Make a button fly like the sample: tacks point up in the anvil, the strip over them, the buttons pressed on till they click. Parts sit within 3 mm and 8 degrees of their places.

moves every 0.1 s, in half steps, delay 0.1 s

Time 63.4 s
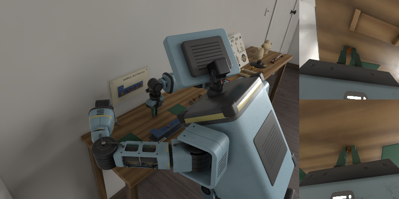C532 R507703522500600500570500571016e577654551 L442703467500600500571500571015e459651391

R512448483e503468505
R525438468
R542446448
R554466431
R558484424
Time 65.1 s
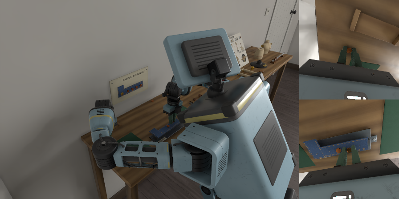C532 R531692491500600500570500571016e577650551 L442703467500600500571500571015e459651391

R500502500
R500506500
R500510500
R500512500
R500508500
hold
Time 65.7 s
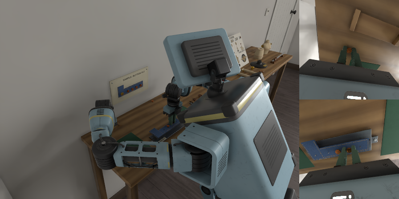C532 R531694491500600500570500571016e577651551 L442703467500600500571500571015e459651391

hold
R500500500500500500510
R500500500500500500507
hold
hold
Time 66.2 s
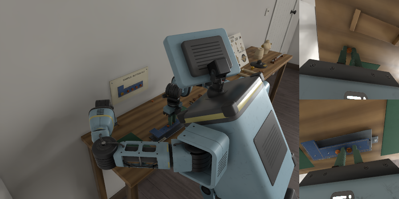C532 R531694491500600500570500571023e577651551 L442703467500600500571500571015e459651391

R501496498
R503486499
R503482499
R501490498
hold
hold
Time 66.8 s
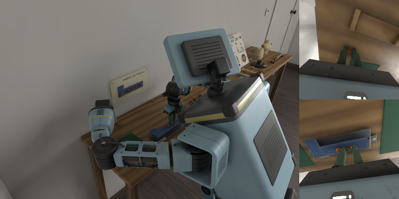C532 R531692490500600500570500571023e577650551 L442703467500600500571500571015e459651391

R500500500500500500478
hold
hold
hold
hold
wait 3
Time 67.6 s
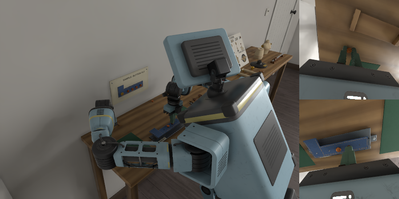C532 R531692490500600500570500571000e576650551 L442703467500600500571500571015e459651391

hold
R500506500
R500512500
R500516500
R500518500
R500524500
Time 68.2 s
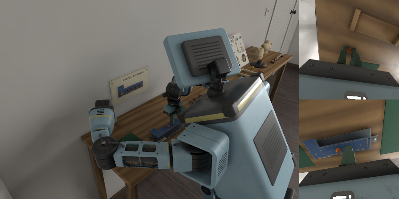C532 R531693490500600500570500571000e577651551 L442703467500600500571500571015e459651391

R500528500
R500528500
hold
hold
R501512503
R501498504 L497498501
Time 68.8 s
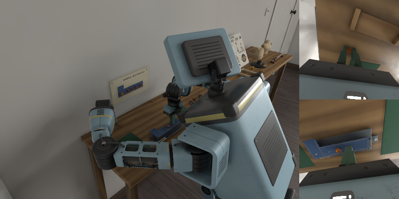C532 R531693490499600500570501571000e577651551 L442703467500600500571500571015e459651391

R496488513 L499484502
R488482530502500501530 L508468502
R477482560506500506500 L530450505
R466486588511500512500 L554438509
R461492603513500513500e543484524 L576448512
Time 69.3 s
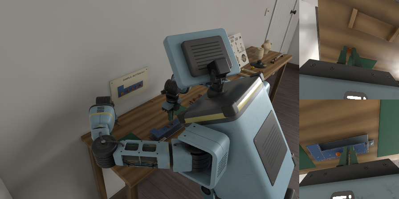C532 R528690497498600502570500571013e579649553 L445697468500600500570500571015e459648391

R460496605513500513500e541486522 L592470513
R458498604513500513500e536492518 L600486515
R457498608513500513500e531496514 L604494517e503494522
R457500606513500513500e526498510 L600498515
R458500604513500513500e524498510 L600500515
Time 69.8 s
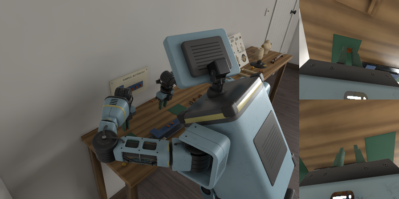C532 R518689524487598513570500571030e590646558 L467689471499600500571500571015e459645395

R458504604514500515500e517504506 L603502514
R458508604514500515500e515506505 L602500516
R460522598513500513500e510510503 L604502517
R466538586510500509500 L602504516
R478540556506500506500 L598506515
